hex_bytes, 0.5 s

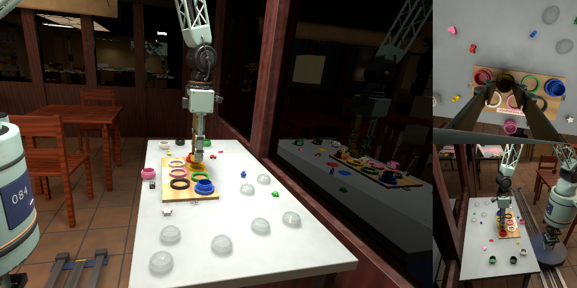R -52 316 861, 0 100 2, 23 2 -97, 49. Base. Camera 385, 2 31 95, 100 -7 0

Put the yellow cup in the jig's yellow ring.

801846854800800800BF7800800800
